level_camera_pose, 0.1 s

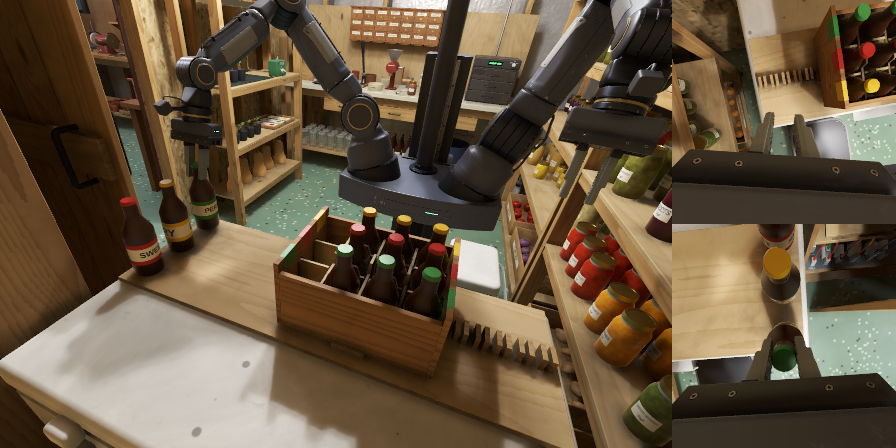R -323 326 722, -9 97 -24, -93 1 37, 26. L 390 205 446, -20 94 -27, -80 0 60, 23. Base. Camera 500, 3 53 85, 100 -5 0
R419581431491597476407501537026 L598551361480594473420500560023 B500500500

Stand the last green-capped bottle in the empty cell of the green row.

R421570428491597476407500537000 L598551361479594473420500560023
